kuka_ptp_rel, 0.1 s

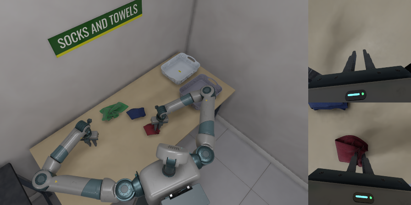R joints 101 38 -117 123 -95 60 -85, 498 -139 20, 3 14 -99, -18 -97 -14, 18. L joints 96 65 -89 119 -85 94 -146, 505 359 141, 0 0 -100, -36 -93 0, 28. Torso joints 636. Base. Camera -194 206 1487, 52 -24 -82, -40 -92 1

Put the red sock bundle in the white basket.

R: PTP_REL {A1 -0.04, A2 -0.14, A3 0.10, A4 -0.07, A5 0.08, A6 -0.03, A7 -0.07}
R: GRIP(9.0)
